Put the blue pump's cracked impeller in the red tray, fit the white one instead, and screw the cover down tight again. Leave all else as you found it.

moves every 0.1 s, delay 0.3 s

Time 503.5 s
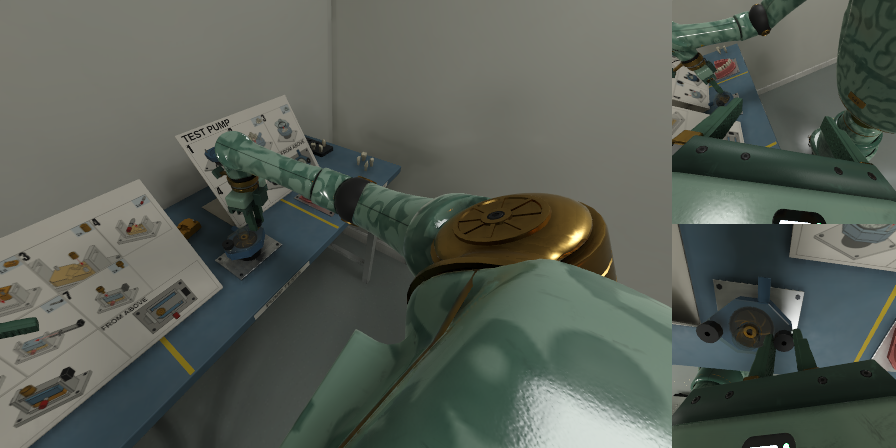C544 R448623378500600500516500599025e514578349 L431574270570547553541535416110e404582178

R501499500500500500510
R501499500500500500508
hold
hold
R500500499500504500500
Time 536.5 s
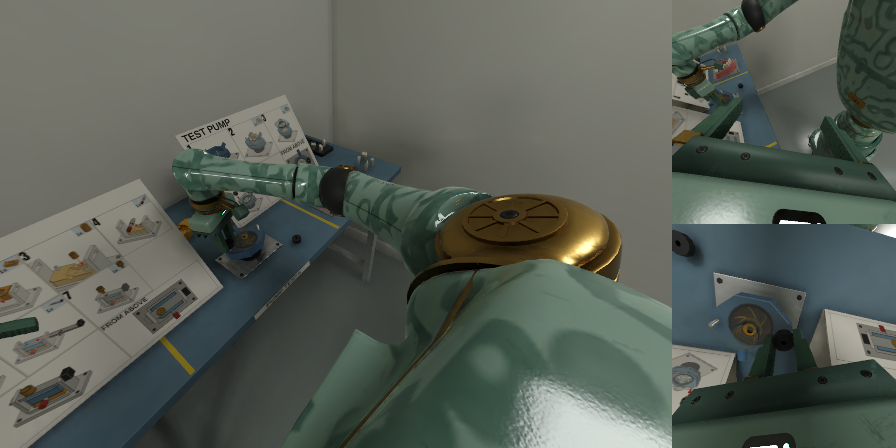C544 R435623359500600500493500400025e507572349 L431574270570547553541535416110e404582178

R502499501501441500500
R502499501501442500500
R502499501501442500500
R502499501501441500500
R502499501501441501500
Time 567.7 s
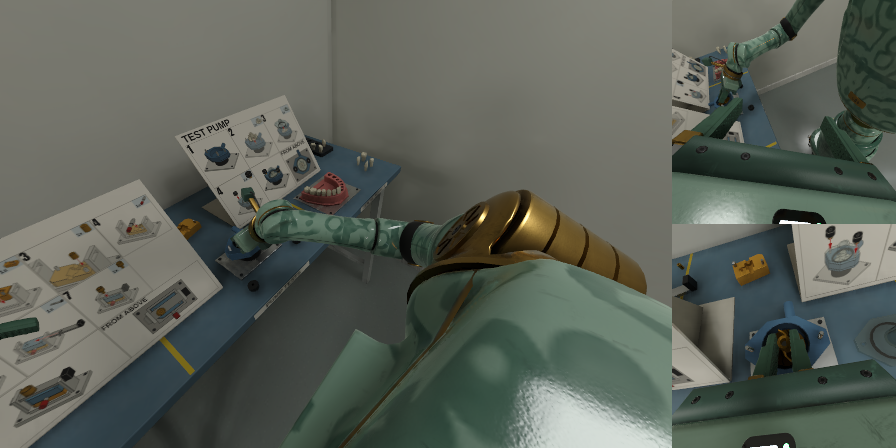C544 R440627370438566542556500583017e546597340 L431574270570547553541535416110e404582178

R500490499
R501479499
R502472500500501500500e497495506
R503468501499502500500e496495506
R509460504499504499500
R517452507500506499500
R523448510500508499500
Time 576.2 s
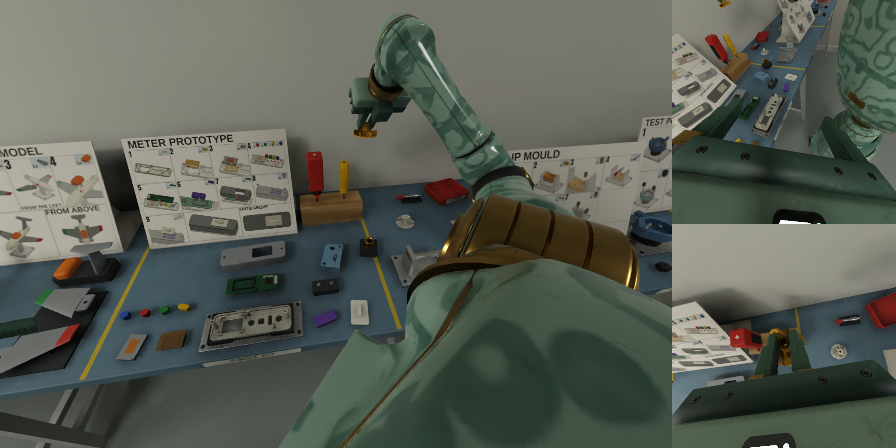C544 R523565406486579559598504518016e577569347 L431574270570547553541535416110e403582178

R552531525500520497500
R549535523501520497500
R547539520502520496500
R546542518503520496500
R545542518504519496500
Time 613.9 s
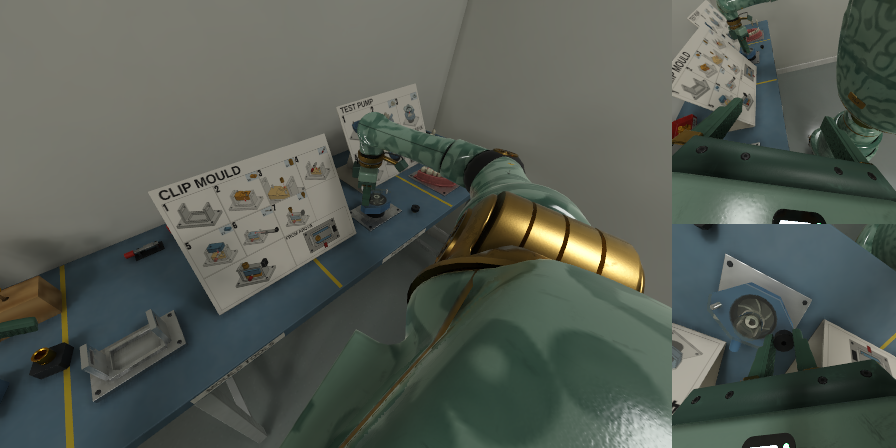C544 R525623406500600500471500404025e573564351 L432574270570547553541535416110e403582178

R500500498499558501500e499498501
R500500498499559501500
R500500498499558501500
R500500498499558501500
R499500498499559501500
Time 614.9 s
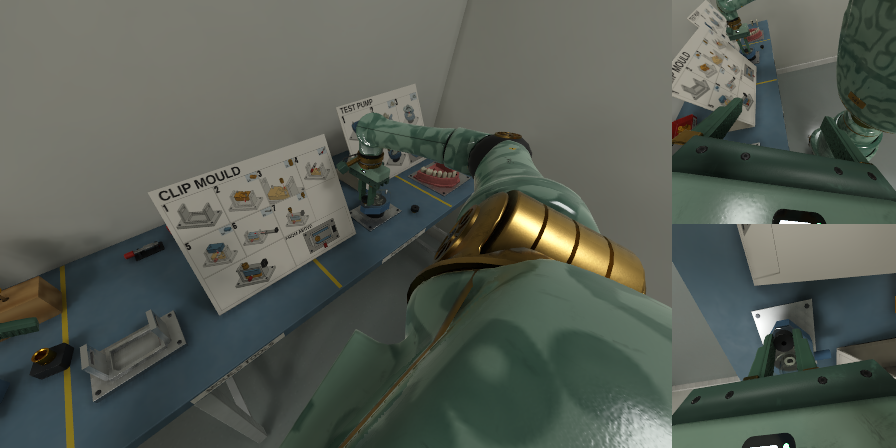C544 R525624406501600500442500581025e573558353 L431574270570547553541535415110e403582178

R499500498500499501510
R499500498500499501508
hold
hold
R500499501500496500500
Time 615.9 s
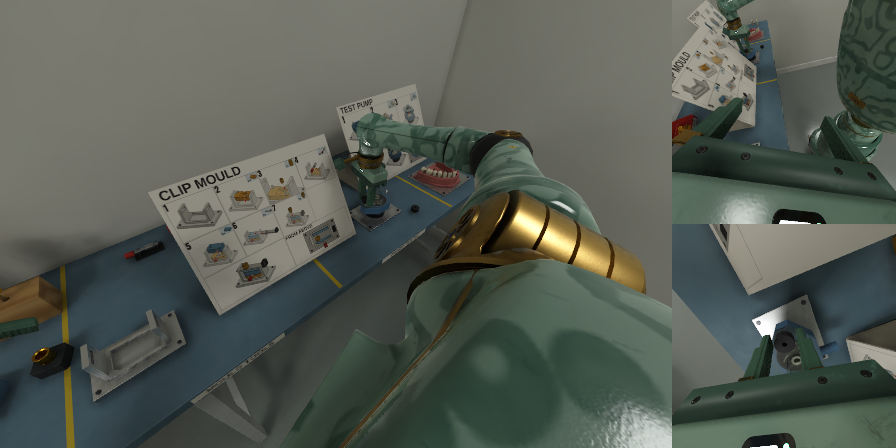C544 R525624406500600500445500584033e573557353 L431574270570547553541535416110e403582178

R500500499500442500500
R500499500501442500500
R500499500501442500500e500507498
R501500500500442499500
R501500500500442499500
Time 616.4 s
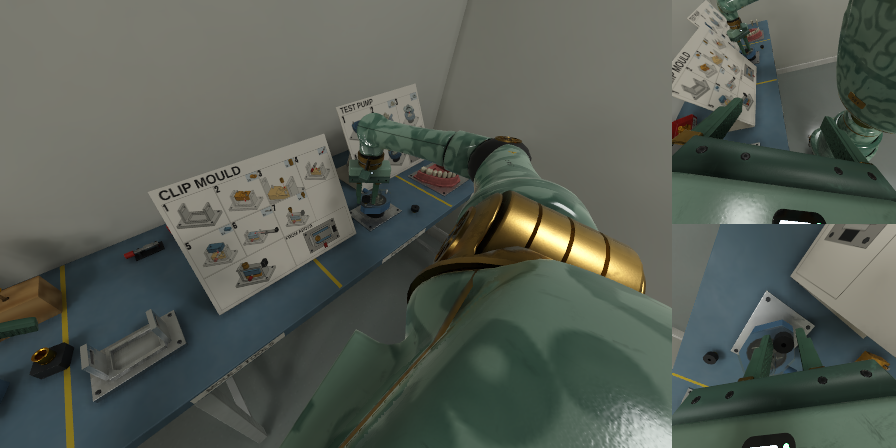C544 R525624405500600500400500491033e573560352 L431574270570547553541535416110e403582178

R500499500500442500500
R500499499501442500500e499510498
R501500499501442499500
R500500499500442499500
R500499500500442500500
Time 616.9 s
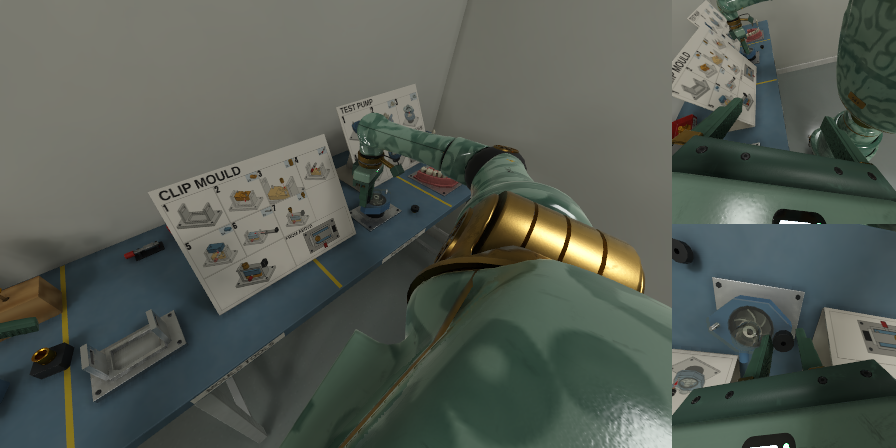C544 R525624406500600500463499407033e573563351 L431574270570547553541535416110e403582178

R500500500500442500500e497511497
R501500500501442500500
R500499500501442500500
R500499500501442499500
R500500500500442499500e495511498
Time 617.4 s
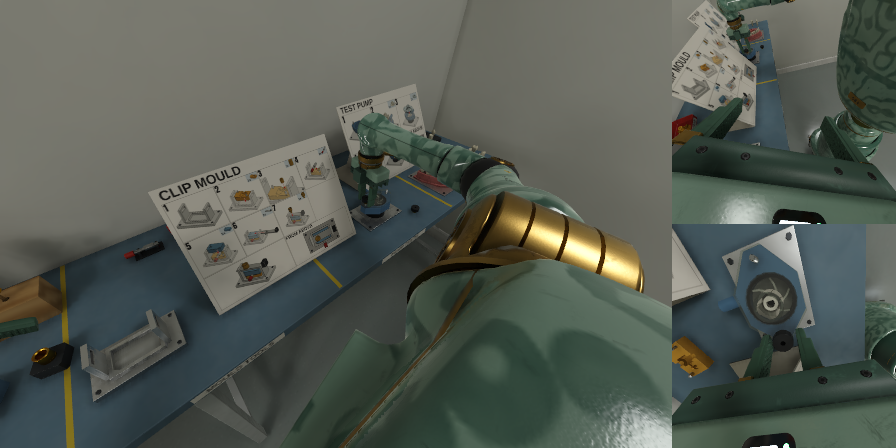C544 R525624405500600500566500425033e572569350 L431574270570547553541535416110e403582178

R500500500500442500500
R500499500500442500500
R501499499501443499500
R500500499501446500500e495510497
R500500500500463500500
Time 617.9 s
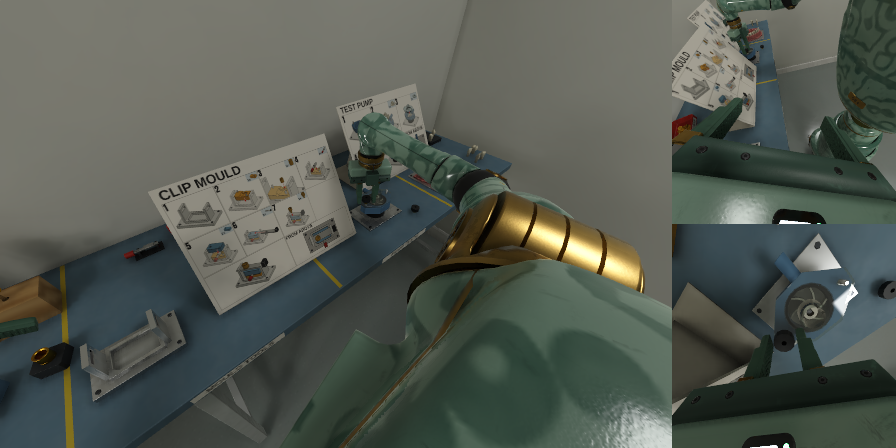C544 R525623406500600500597500525033e570574349 L432574270570547553541535416110e403582178

R500500500500481500467
R501500500500493500500
R500500499
hold
R500500499500504500500
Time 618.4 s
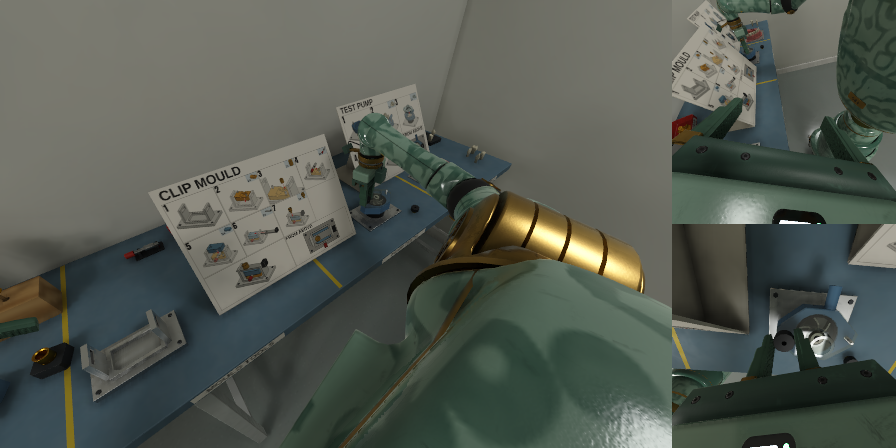C544 R525624406500600500551500586026e568577348 L431574270570547553541535416110e403582178

R500500499500525500500
R500500499500547500500
R500500499500557500500e504493502
R500500499500559501500
R500500499500559501500
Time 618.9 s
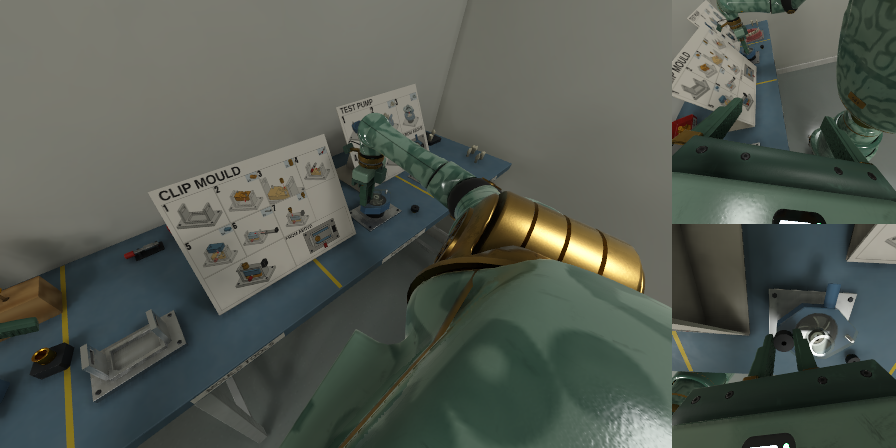C544 R525624406500600500562500578025e568577348 L431574270570547553541535416110e403582178

R500500499499558501500e503492502
R500500499499559501500
R500500499500559501500
R500500499500558501500e503493501
R500500499500559501500
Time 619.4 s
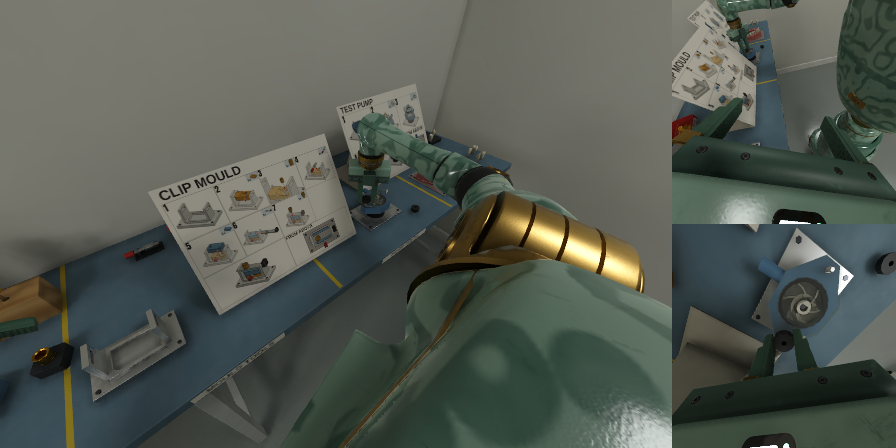C544 R525624406501600500598500480025e571572349 L431574270570547553541535416110e403582178

R500500499500559501500
R500500499500558502500
R500500499500559501500
R500500499500559501500e502494501
R500500499500559501500
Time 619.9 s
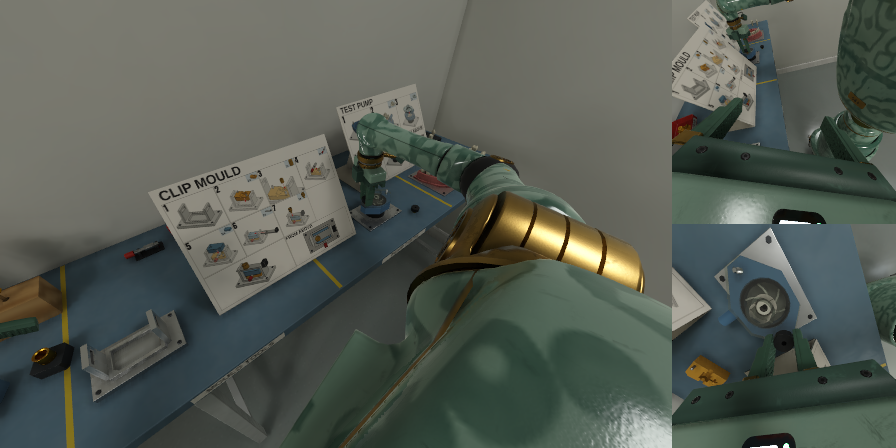C544 R525624406501600500526500403025e572567351 L431574270570547553541535416110e403582178

R500500499500559500500
R500500498500559500500
R500500498500559501500
R500500498500558501500
R500500498499559501500
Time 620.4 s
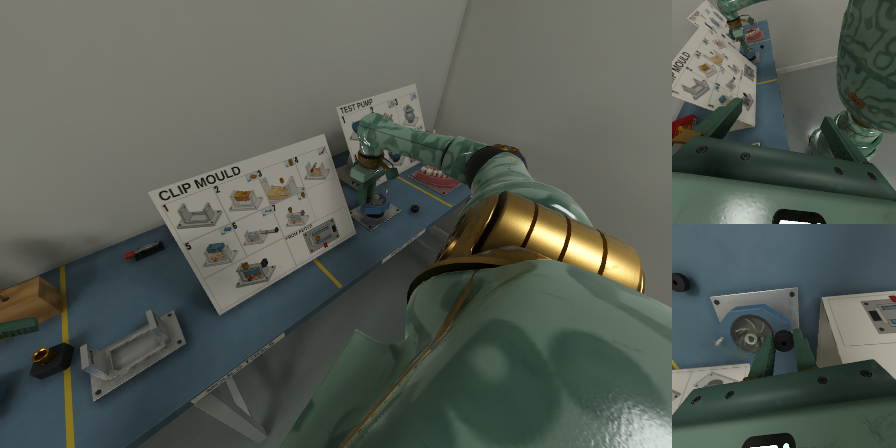C544 R525624406500600500425500434025e573562352 L431574270570547553541535416110e403582178

R500500498499559501500
R499500498499558501500
R499500498500558501500
R500500498500554501500
R500500498500534501500
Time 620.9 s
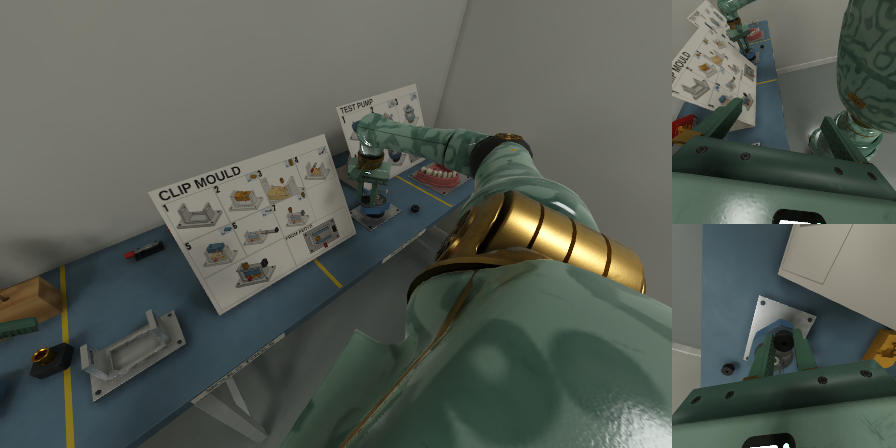C544 R525624406501600501408500539025e573558352 L431574270570547553541535416110e403582178

R500500498500512501500
hold
hold
R499500498500500501510
R499500498500500501508
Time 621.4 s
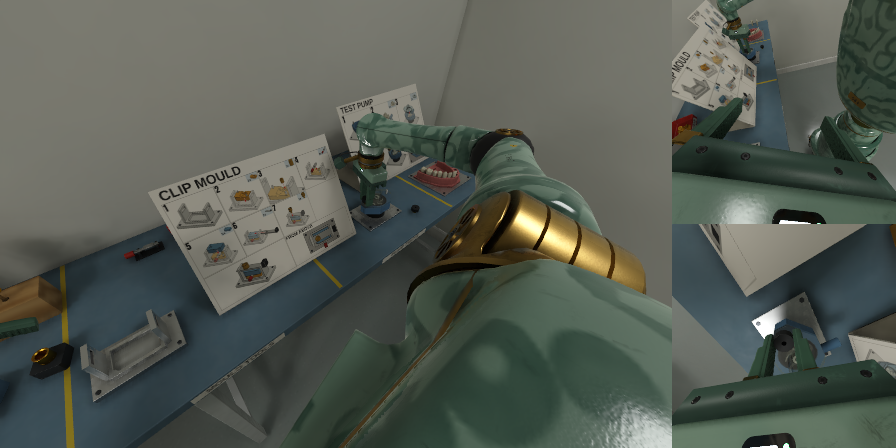C544 R525624406501600500459500591025e573556353 L431574270570547553541535415110e404582178

hold
hold
R500500501500486500500
R500500501500463500500e499507499
R500499500500447500500
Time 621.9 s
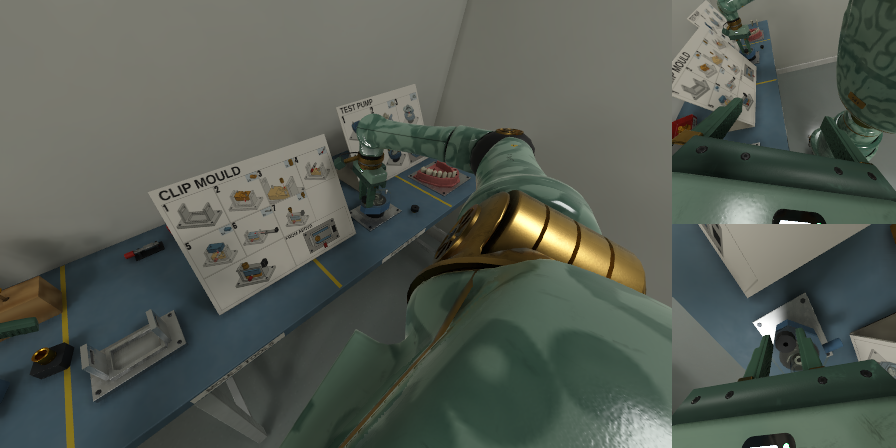C544 R525624405500600500459500591033e573556353 L431574270570547553541535416110e403582178

R501499499500443499500
R500499500501443500500
R500500500500442500500
R501500500500442499500e499509498
R501499500500442500500
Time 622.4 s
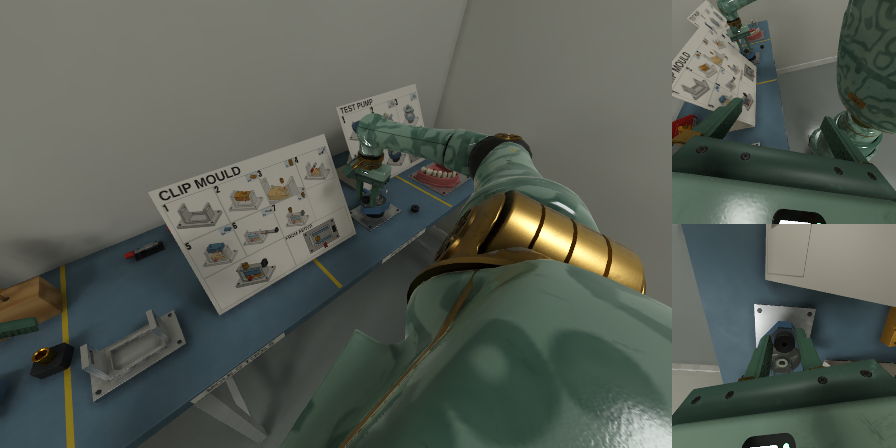C544 R525624406500600500410500544033e573559352 L431574270570547553541535416110e403582178

R500499499500442500500
R500500499501443500500
R500500500501442499500
R501500500500442499500e498510498
R500499500500442500500
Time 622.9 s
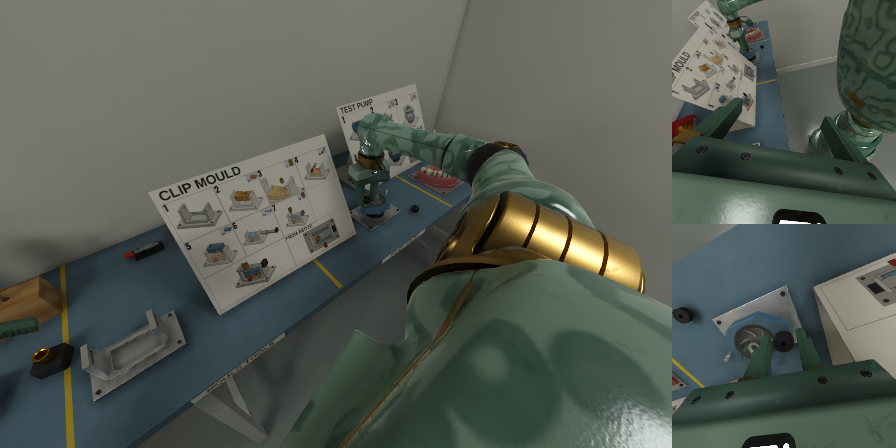C544 R525624406500600500420500440033e573562352 L431574270570547553541535416110e403582178

R500500500500442500500
R500500499501442500500e498511497
R500499499501442500500
R501499500501442499500
R500500500500442499500
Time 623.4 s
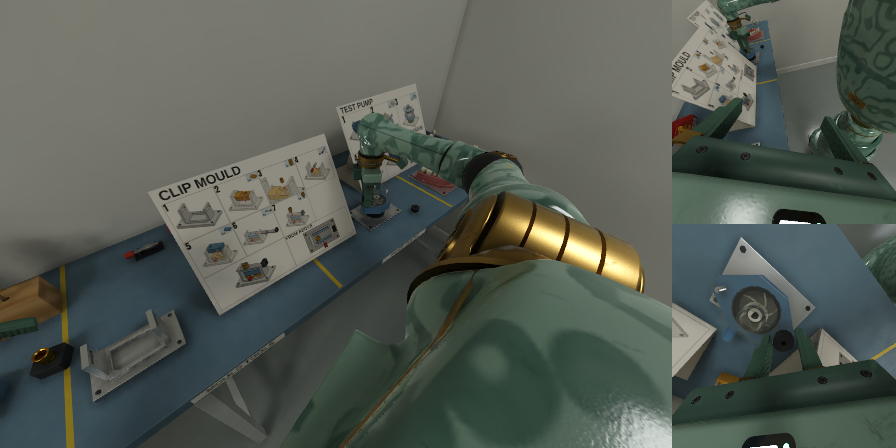C544 R525624406500600500517500401033e572566351 L431574270570547553541535416110e403582178

R500500500500442499500e496511498
R500499500501442500500
R500500500500442500500
R501499500500443500500
R501500499500442500500e495511497
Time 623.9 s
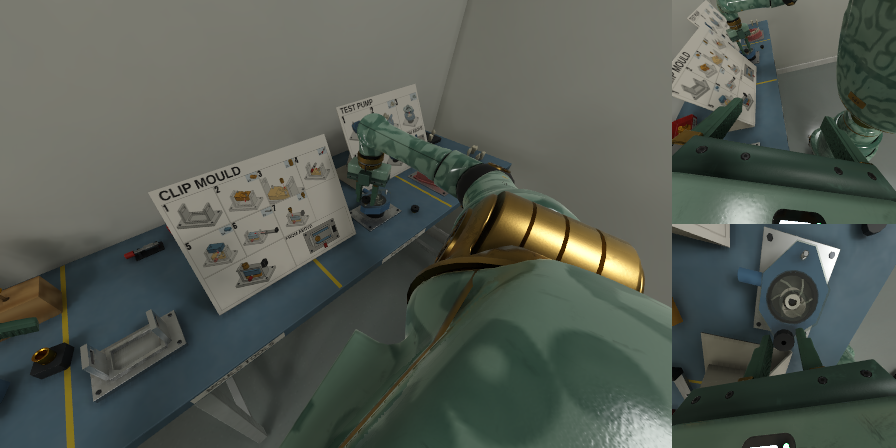C544 R525624406500600500595500470033e571571350 L431574270570547553541535416110e403582178

R500500499501442499500
R500500500501453500500
R500499500500473500500
R500500499500489500467
R500500500500496500500
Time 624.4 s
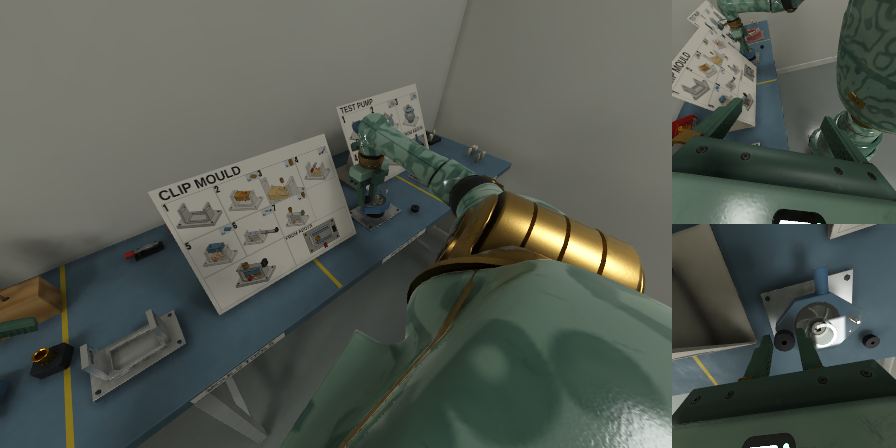C544 R525624405500600500570500571033e569576348 L431574270570547553541535416110e403582178

R500500499
hold
R500500499500514500500
R500500499500537500500
R500500499500553500500e502494502
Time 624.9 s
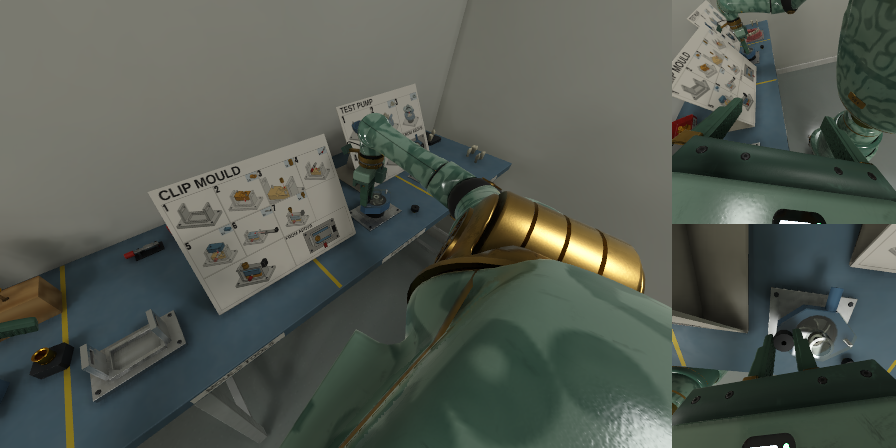C544 R525624406500600500549500587025e568577348 L431574270570547553541535416110e403582178

R500500499500559501500
R500500499500559501500
R500500499499559501500
R500500499499559501500e503493502
R500500499500559501500
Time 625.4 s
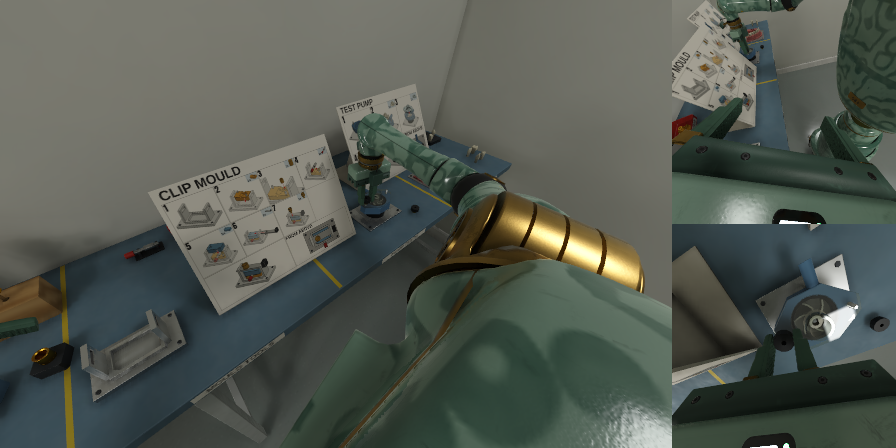C544 R525624406500600500594500535025e570574349 L431574270570547553541535416110e403582178

R500500499500559501500
R500500499500558501500
R500500499500559501500e502493501
R500500499500559501500
R500500499500559501500
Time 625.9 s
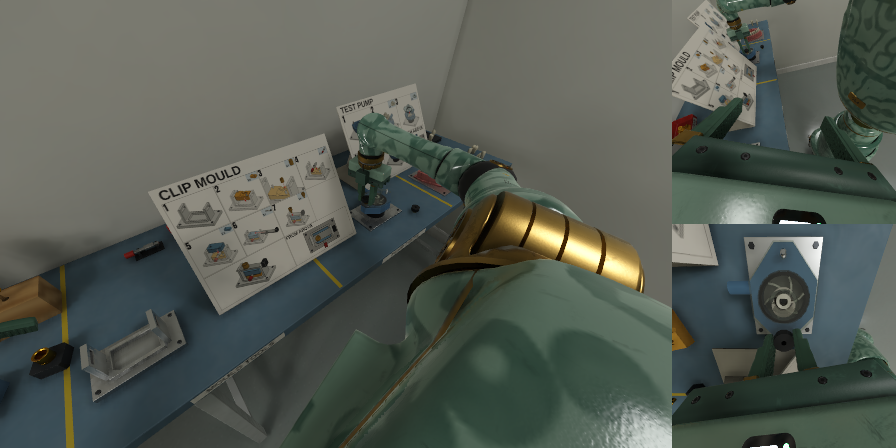C544 R525624406501600500573499432025e572569350 L432574270570547553541535416110e404582178

R500500499500559501500
R500500499500559501500
R500500499500559501500e503494500
R500500498500559501500
R500500498500559501500
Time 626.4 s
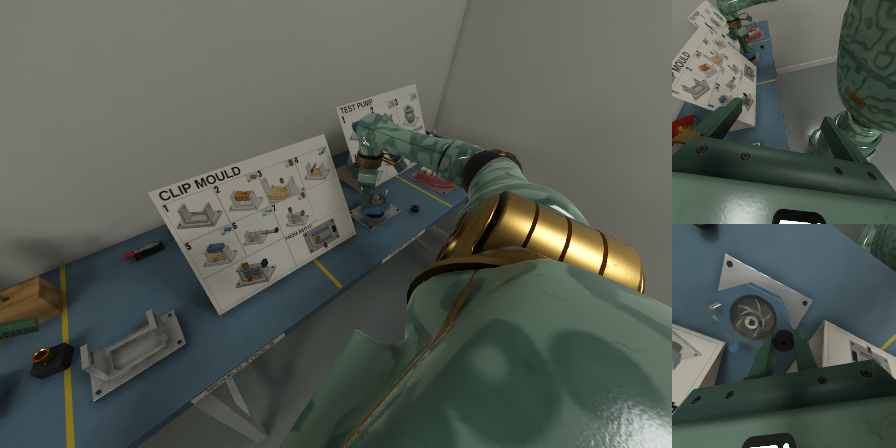C544 R525624406501600500471500404025e572564351 L431574270570547553541535416110e404582178

R500500498500559501500
R500500498500559501500
R500500498500558501500
R500500498499558501500
R499500498499559501500
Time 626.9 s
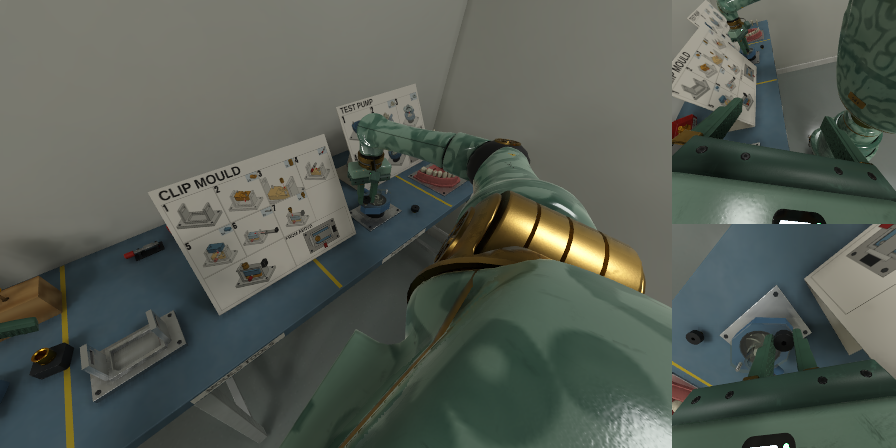C544 R525624406500600500401500484025e573560352 L431574270570547553541535416110e403582178

R499500498500559501500
R499500498500545501500
R499500498500522501500
hold
hold
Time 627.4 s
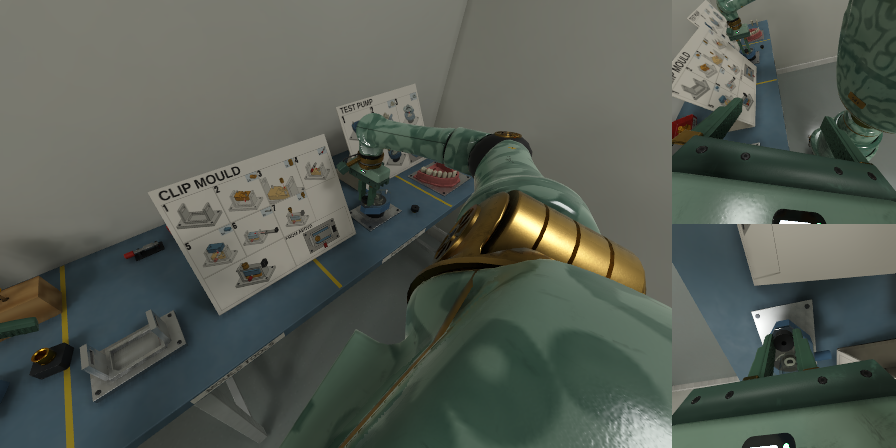C544 R525624406501600500442500581025e573557353 L431574270570547553541535416110e403582178

R499500498500500501510
R499500498500500501508
hold
hold
R501500501500496500500
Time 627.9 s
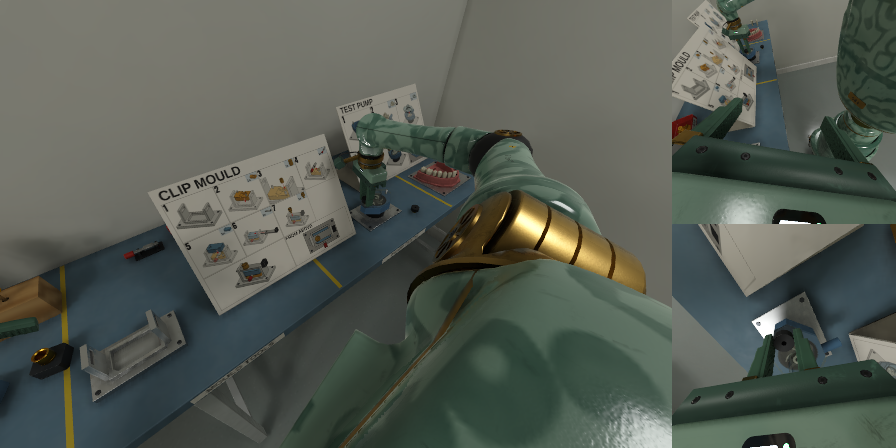C544 R525624405501600500459501591035e573557353 L431574270570547553541535416110e403582178

R500500500500475500500
R500499500500454500500e500504499
R500499500501444500500
R500500500500442500500e500507498
R501500499500442500500
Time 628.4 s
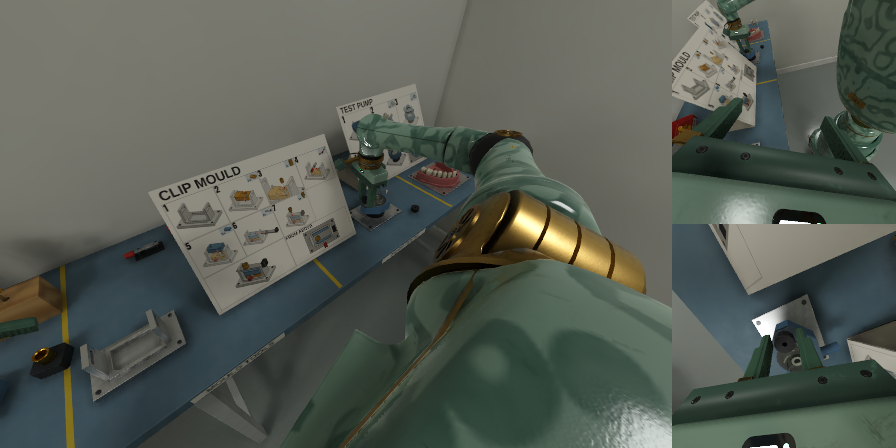C544 R525624406500600500445500583033e573557353 L431574270570547553541535416110e403582178

R501500499500442500500
R500499500501442499500
R500499500501442499500e499510498
R500500500500442500500
R500500500500442500500
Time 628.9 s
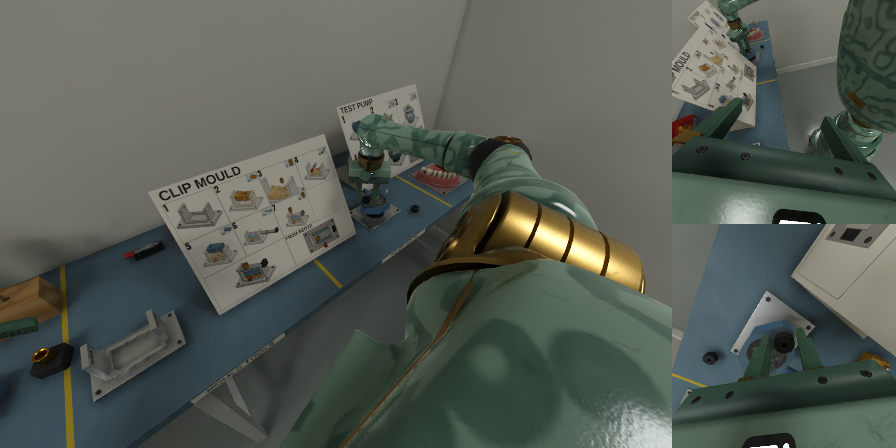C544 R525624405500600500400500491033e573560352 L431574270570547553541535416110e403582178

R500499500500442499500
R501500499500443499500
R500499500500443500500
R500500499500442500500e498511497
R500500500501442500500
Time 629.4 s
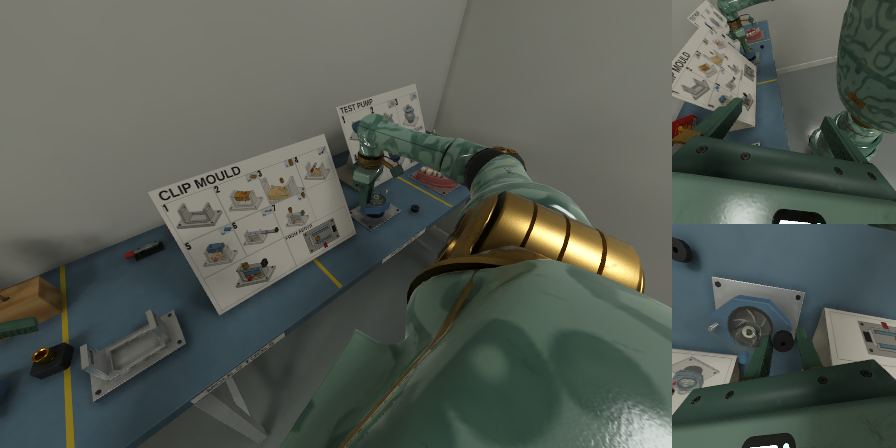C544 R525624406500600500463500407033e573564351 L431574270570547553541535416110e403582178

R501500500501442500500
R501499500501442499500
R500500499500442499500e496511498
R500499500500442500500
R500499500500442500500
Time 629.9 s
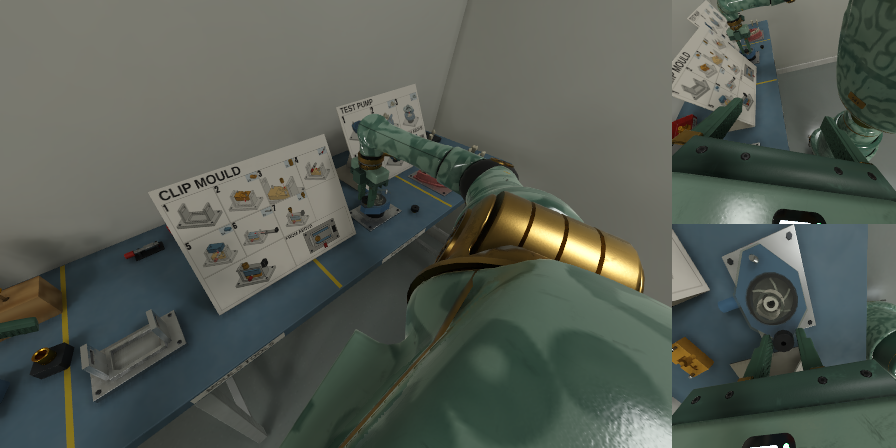C544 R525624406500600500566500425033e572569350 L431574270570547553541535416110e403582178

R501499500501442499500
R500500500501442500500e495511497
R500500499500442500500
R500500500500445500500
R500500500500463500500
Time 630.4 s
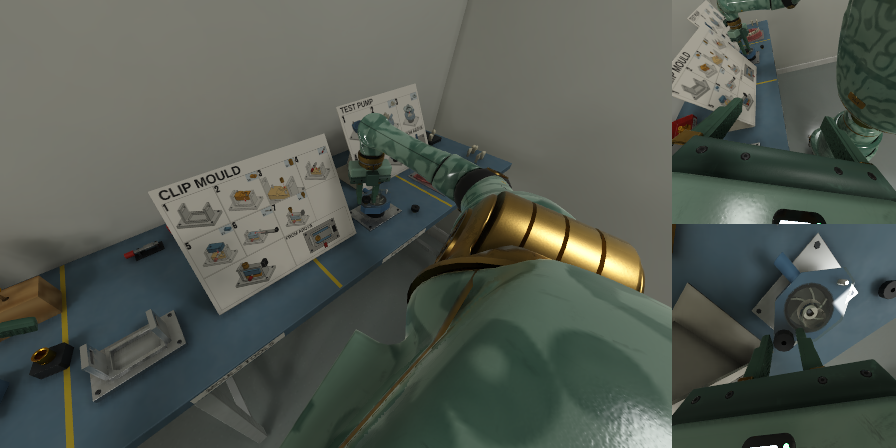C544 R525624406500600500597500524033e570573349 L432573270570547553541535416110e403582178

R500499500500482500467
hold
R501500499500498500500
hold
hold
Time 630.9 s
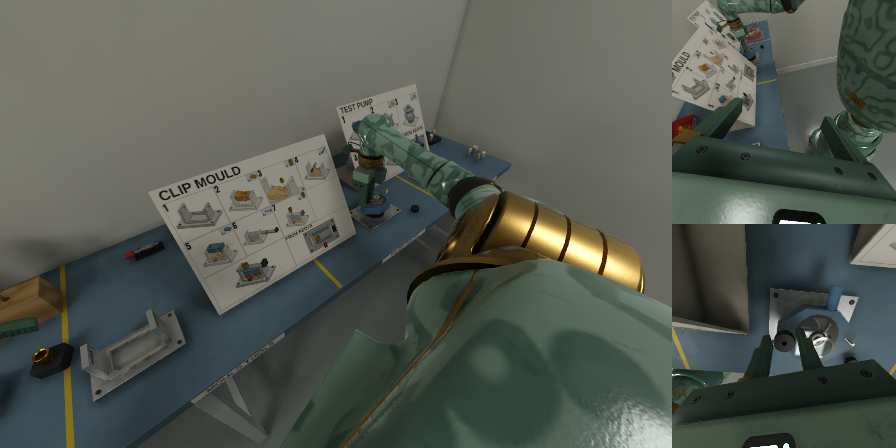C544 R525624406500600500551500586033e568577348 L431574270570547553541535416110e403582178

hold
hold
hold
R499499500500505500500
R499499500500525500500e500499500
R499500500500547500500
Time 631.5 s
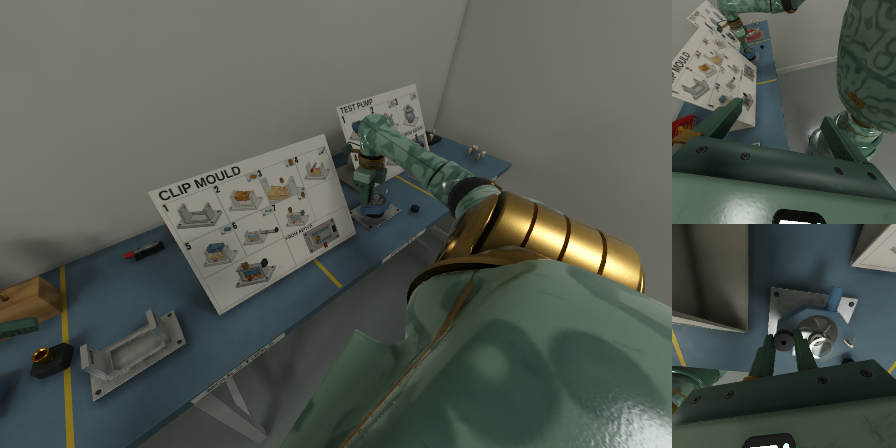C544 R525624406500600500549500587025e569577348 L431574270570547553541535416110e403582178

R500500500500557500500
R500500500500559500500
R500500500500559500500e504493501
R500500500500558501500
R500500500500559501500
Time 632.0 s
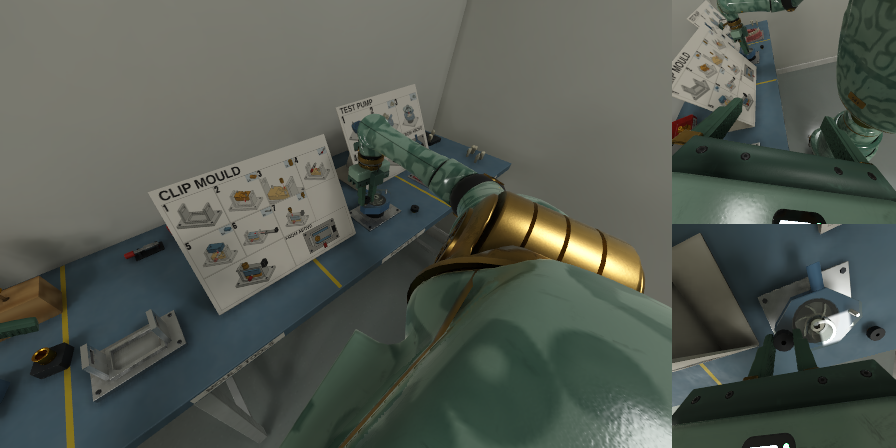C544 R525624406500600500589500545025e569575349 L431574270570547553541535416110e403582178

R500500500500558501500
R500500500500559501500e503493501
R500500500500559501500
R500500499500559501500
R500500499500559501500
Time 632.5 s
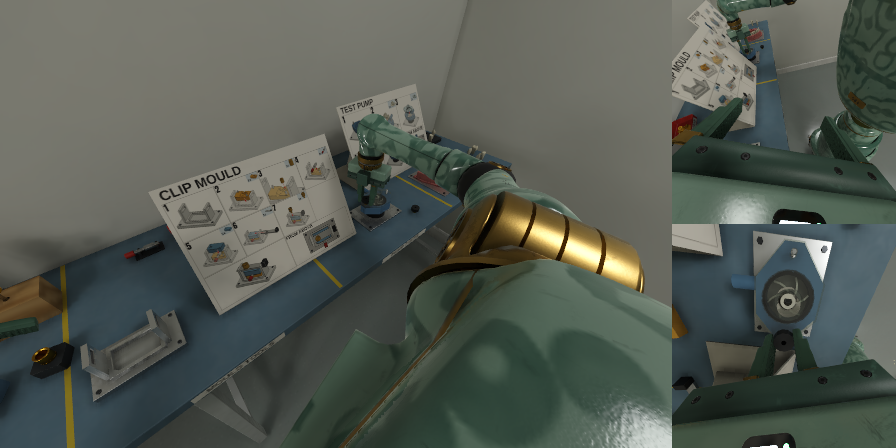C544 R525624406501600500580500440025e571569350 L431574270570547553541535416110e403582178

R500500499500558501500e503493501
R501500499500559501500
R501500499500559501500
R501500498500559500500
R500500498499558500500
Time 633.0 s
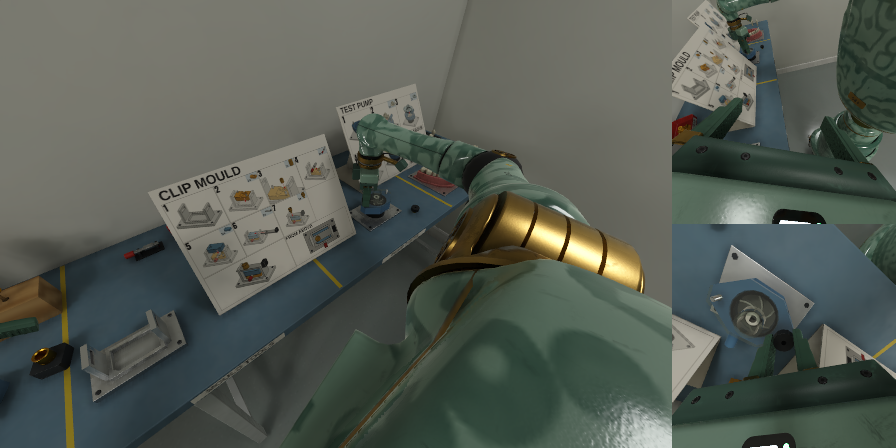C544 R525624406500600500482500402025e572565351 L431574270570547553541535416110e403582178

R500500498499558501500
R500500498500559501500e501497500
R500500498500560501500
R500500498499560501500
R500500499499560501500
